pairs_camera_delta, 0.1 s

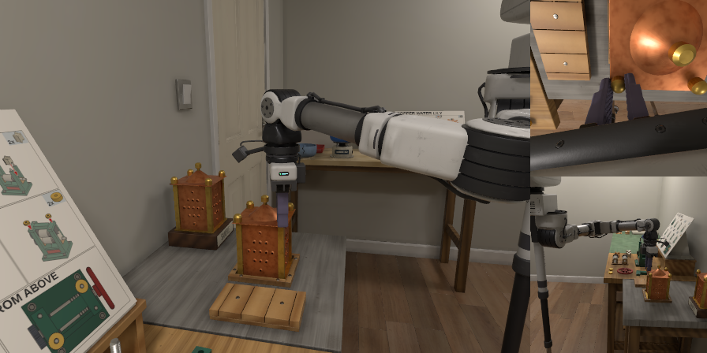R 35 86 710, 2 97 23, -2 -23 97, 17. Base. Camera 1188, -2 -97 -23

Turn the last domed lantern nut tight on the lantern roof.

position x=+0 y=+0 z=+0 rotation rx=+0.0 ry=-0.1 rz=+0.0 grip=+17 | base forward=+0 left=+0 turn_left=+0.0
